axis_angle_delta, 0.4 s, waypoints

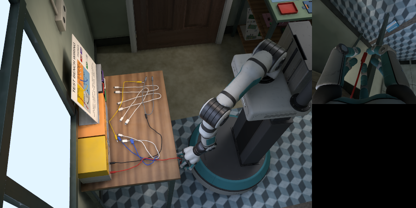R 429 212 651, 54 8 -84, 4 99 12, 39, tips 0 -27 146, 26 -8 146, 16 22 146, -16 22 146, -26 -8 146. Base. Camera 628 781 2360, -5 -49 -87, -99 11 0

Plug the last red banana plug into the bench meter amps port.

position: 0.1 0.0 0.1; gripper: 3.2; thumb: 0.0 0.4 0.0; index: -0.4 0.1 0.0; middle: -0.3 -0.3 0.0; ring: 0.2 -0.3 0.0; little: 0.4 0.1 0.0
base: 0.0 0.0 0.0
